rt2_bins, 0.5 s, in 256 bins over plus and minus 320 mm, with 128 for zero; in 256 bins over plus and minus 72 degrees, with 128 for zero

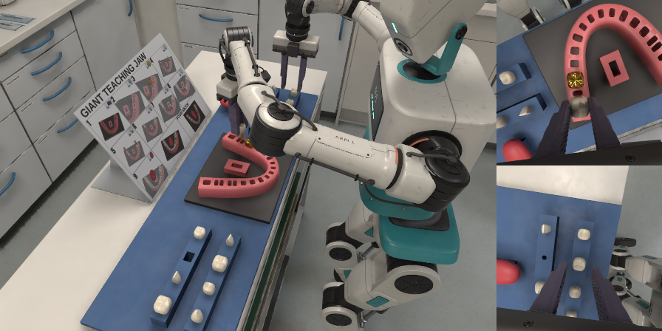R 359 -273 116, 1 0 -100, -99 13 -1, 41. L 481 -46 110, 0 0 -100, 39 92 0, 30. Base. Camera 298 786 799, 13 -70 -70, -98 -19 0

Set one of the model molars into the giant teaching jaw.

0 128 128 128 128 128 128 174 127 127 115 128 128 129 255 128 128 128
